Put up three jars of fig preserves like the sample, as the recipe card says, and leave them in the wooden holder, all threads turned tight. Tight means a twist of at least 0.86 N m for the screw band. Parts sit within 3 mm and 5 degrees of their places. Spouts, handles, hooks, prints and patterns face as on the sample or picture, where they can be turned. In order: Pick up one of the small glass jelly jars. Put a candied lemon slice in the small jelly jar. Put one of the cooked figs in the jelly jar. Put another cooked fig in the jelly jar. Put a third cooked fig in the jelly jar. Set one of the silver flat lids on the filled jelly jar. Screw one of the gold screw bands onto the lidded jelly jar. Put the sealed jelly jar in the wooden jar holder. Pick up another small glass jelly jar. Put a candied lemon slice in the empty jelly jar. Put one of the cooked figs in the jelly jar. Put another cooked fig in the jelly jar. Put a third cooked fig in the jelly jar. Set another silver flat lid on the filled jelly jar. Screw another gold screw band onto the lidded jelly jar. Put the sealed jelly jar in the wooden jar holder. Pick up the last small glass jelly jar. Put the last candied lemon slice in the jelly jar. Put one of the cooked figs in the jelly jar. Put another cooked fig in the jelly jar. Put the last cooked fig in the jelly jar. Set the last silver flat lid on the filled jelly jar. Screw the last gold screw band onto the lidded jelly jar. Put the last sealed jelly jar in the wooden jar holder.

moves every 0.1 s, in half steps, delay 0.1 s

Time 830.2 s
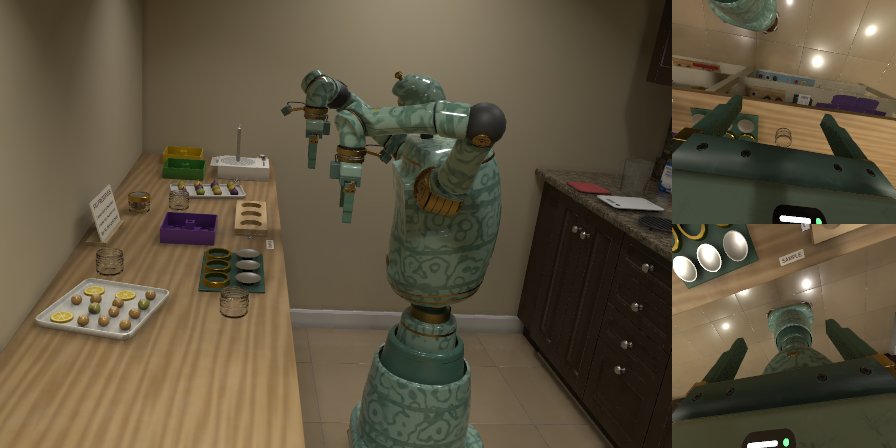C518 R497610712500600500497500600110e511569781 L520617619500600499503499400110e587552595

hold
B501501501
B503502505
L500500500 B505503510
R500500498 B508505515
B511508520
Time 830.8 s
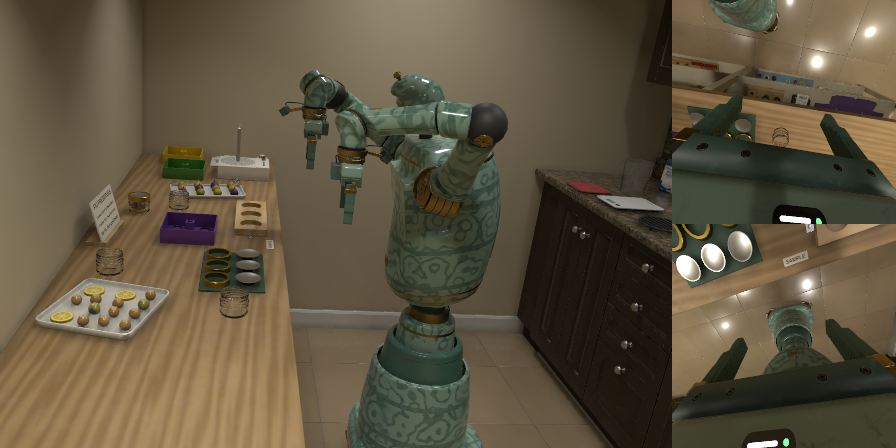C518 R496610709500600500495500600110e509569779 L520617616500600499505499400110e588552594

B514510525
B516511529
B518513533
B520514537
B522515541
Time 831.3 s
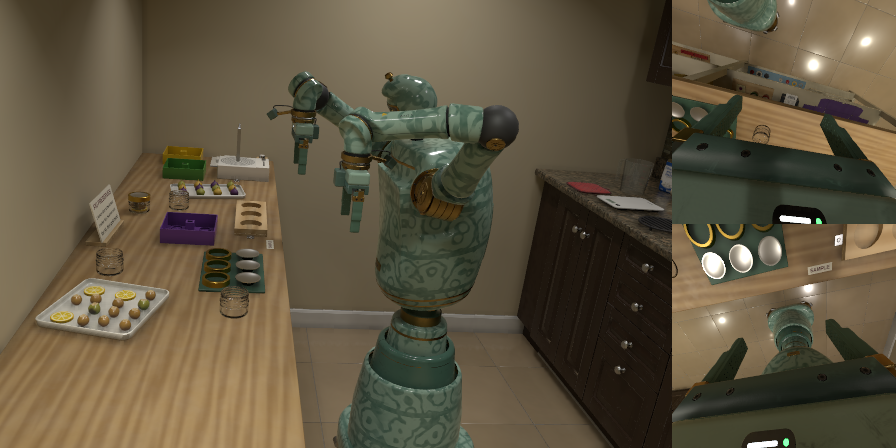C518 R488610691500600500484500599110e495569764 L523617602500600499516499401110e592552587

B523517543
B525518546
B526519548
B527520550
B527520551
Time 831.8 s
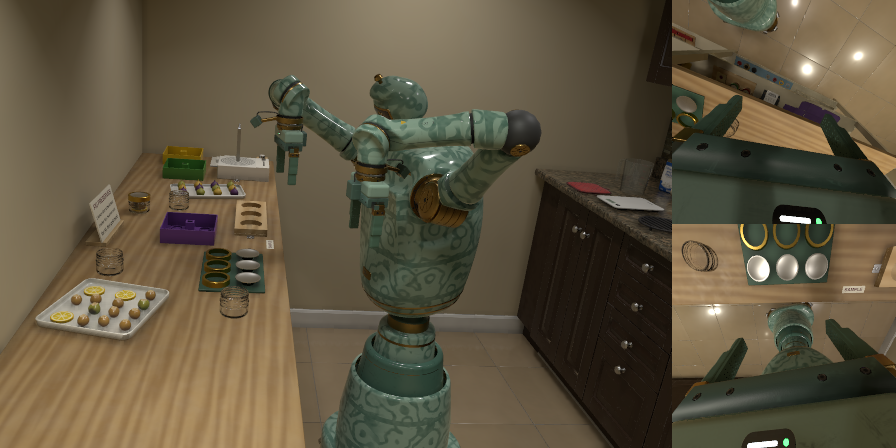C518 R481610661500600500467500594110e475569735 L530617579500600499533499406110e600552577

B527520552
B528521552
B528521551
B528520552
B527519551
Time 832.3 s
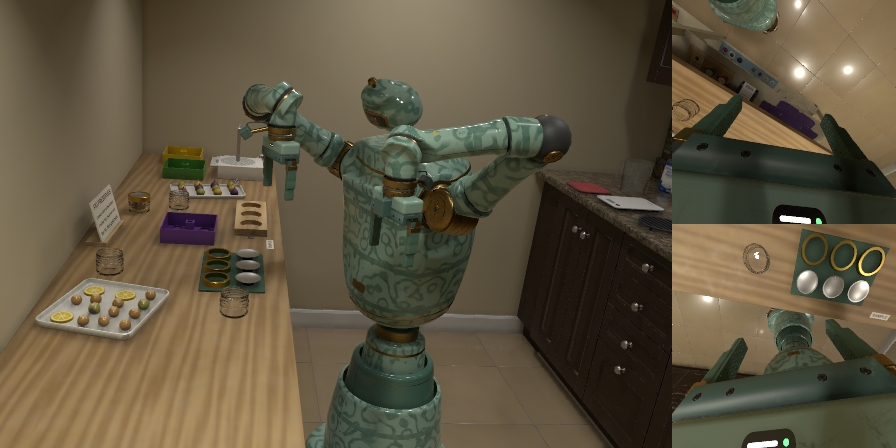C518 R479610626500600500449500586110e458569697 L543618555501600500551499414110e612552568

B525519548
B525518546
B523517543
B522516541
B520514537
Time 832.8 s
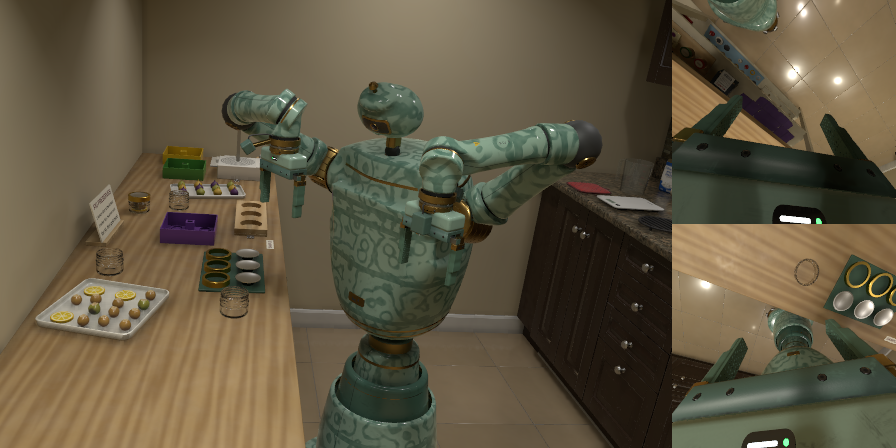C518 R483610595500600500435500576110e450569661 L559618537501600500565499424110e625552561

B518512533
B516511529
B513510524
B511508520
B508506515
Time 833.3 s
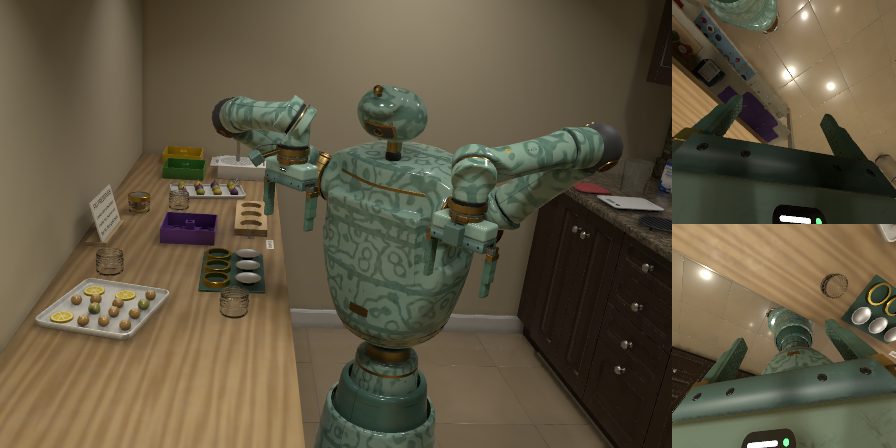C518 R488610576500600500427500568110e448569636 L570618527501600500574499432110e634552558

B505504510
B503502505
R499498503
hold
hold
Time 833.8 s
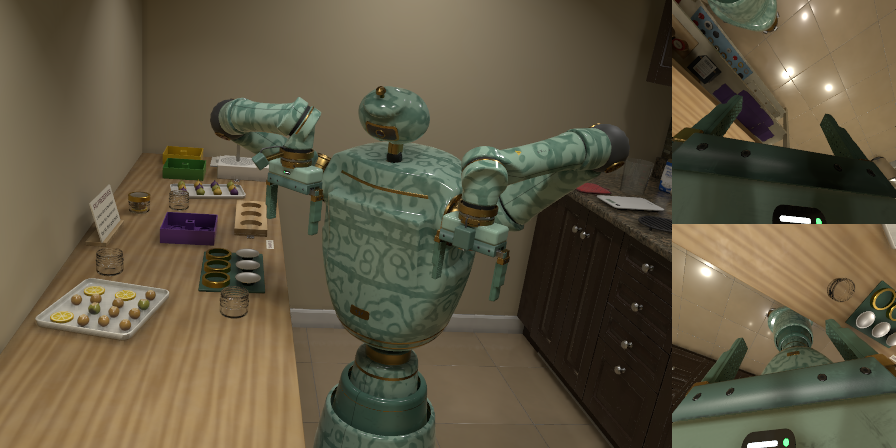C518 R489610572500600500425500566110e448569629 L573618525501600500575499434110e636552557

hold
hold
E490499
E464497
E433494
E410491
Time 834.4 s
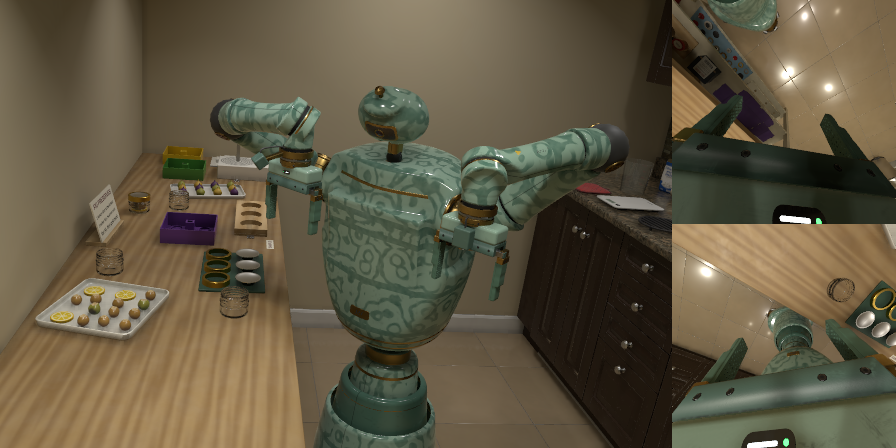C518 R489610572500600500425500566110e448569629 L573618525501600500575499434110e636552557

E407491
E427493
hold
hold
hold
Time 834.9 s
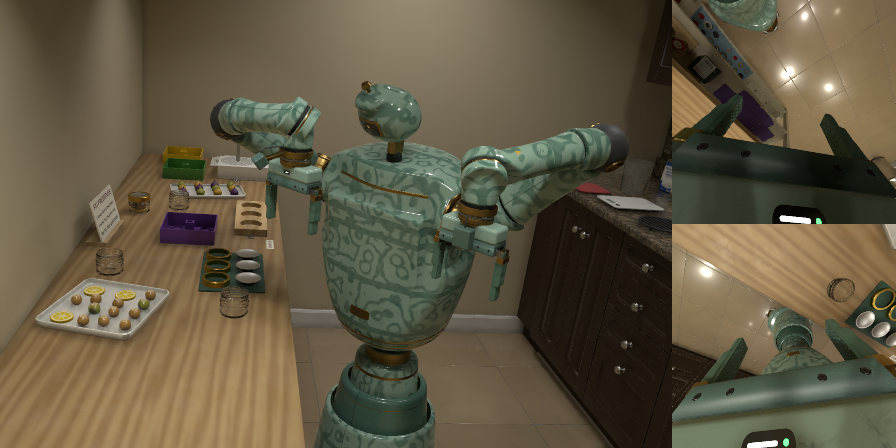C518 R489610572500600500425500566110e448569629 L573618525501600500575499434110e636552557

hold
hold
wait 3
R502500501501502498500
R506500501500504496500
R510500503499506493500e497498505
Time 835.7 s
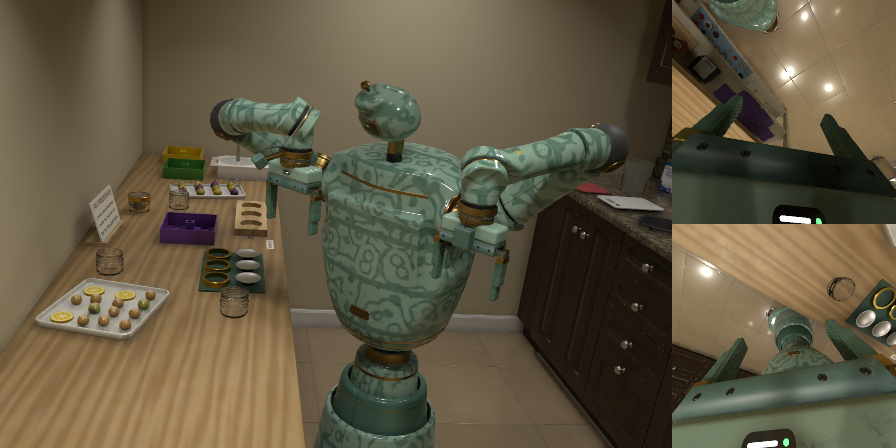C518 R490610572501600501426500567110e448569629 L573618525501600500575499434110e636552557

R512500502499508490500e497494510
R517500502499512486500e497494510
R521498503499514481500e494498511
R526496503500518479500e492500511
R531494501501524473500e492500511
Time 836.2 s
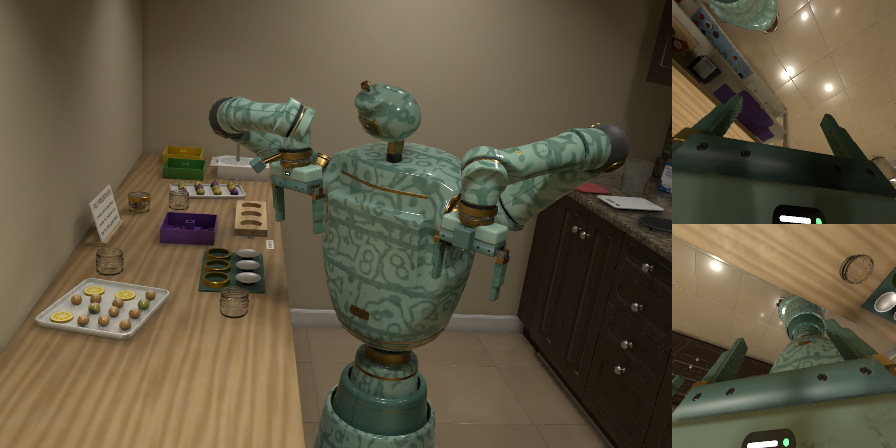C518 R494610572514599499434510574110e447568631 L573618525501600500575499434110e636552557

R536490501503526470500e490500515
R540486501505530466500e490498518
R544480499508536461500e489498519
R548472496509542455500e486502522
R547462494512546452500e487500525
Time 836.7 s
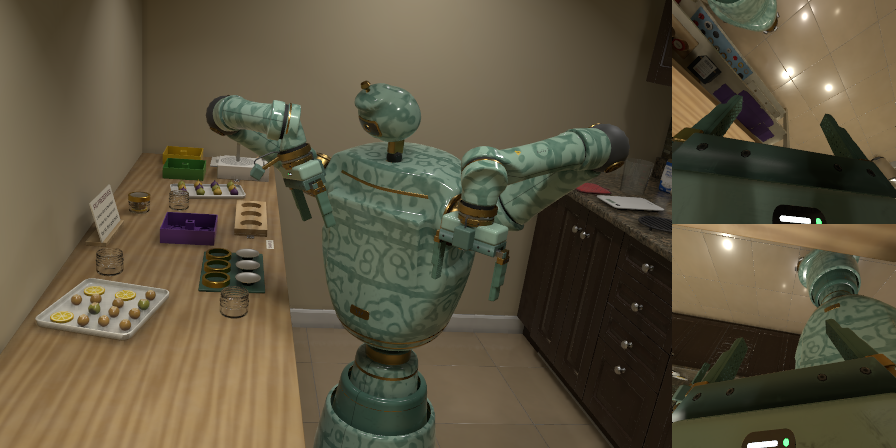C518 R505607572543590495464522591110e445568635 L573618525501600500575499434110e636552557

R545452488517550448500e487500525
R542442482523554442500e486500526
R534434475528560436500e485502528
R522426469533562431500e484504530
R509418459538566427500e485502531
